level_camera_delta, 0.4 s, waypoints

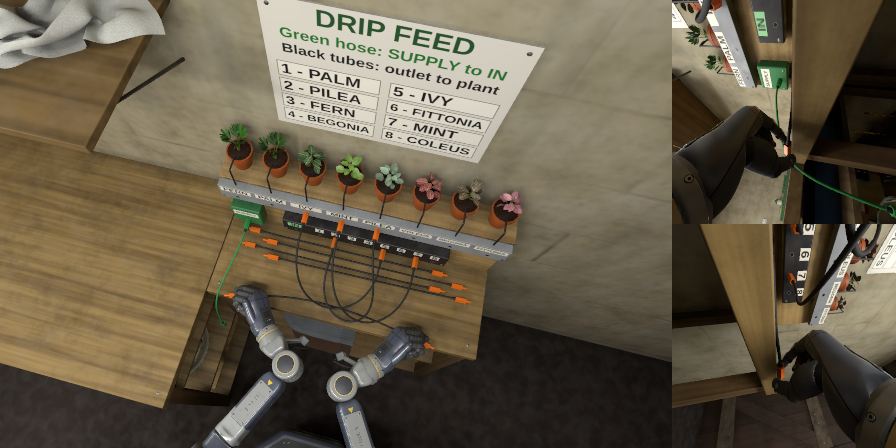R 224 1196 156, 87 50 -1, 27 -47 84, 9, tips 15 29 124, 15 64 126, 6 43 75, -10 40 66, -21 39 60. L -250 1196 277, -79 49 36, -10 47 -88, 9, tips 15 -29 125, 15 -64 125, 7 -44 74, -10 -40 66, -21 -39 60. Base. Camera 1985, 1 93 38, 100 -1 0

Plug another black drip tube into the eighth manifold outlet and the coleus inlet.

R500500500500500500491t500507500i500496500m500500500l500500500 L500500500500500500491t500491500i500501500m499500500r500500500l501500500 B500500500
